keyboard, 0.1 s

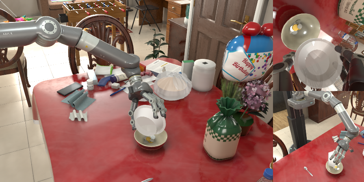R 59 685 925, 30 62 -72, 71 -65 -26, 142, tips 0 -85 176, 30 61 178, 0 81 179, -30 62 179. Camera 839, 1 51 86, 100 -1 0

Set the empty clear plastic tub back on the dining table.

> a4 r1 s1 i3 e2 l1 x15
